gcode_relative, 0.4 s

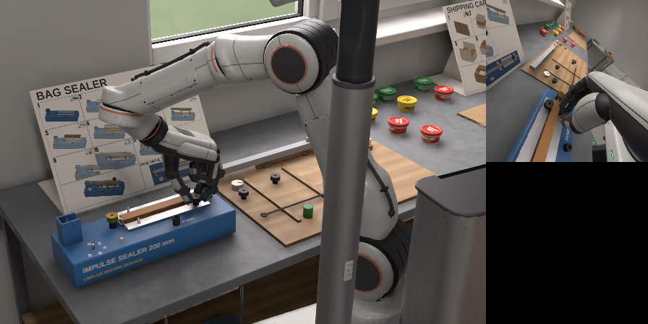R 528 141 100, 1 -8 -100, 6 -100 8, 12, tips 17 51 176, 35 83 177, 9 85 179, -14 60 80, -31 60 72. Base. Camera -729 631 887, 80 -39 -47, -43 -90 1

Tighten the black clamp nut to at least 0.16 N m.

G91 G1 X0.0 Y0.0 Z0.0 A0.0 B0.0 C0.0 S0.4
M100 (thumb) -3.8 -14.9 6.9
M100 (index) 2.1 5.7 2.4
M100 (middle) 0.0 8.6 4.3
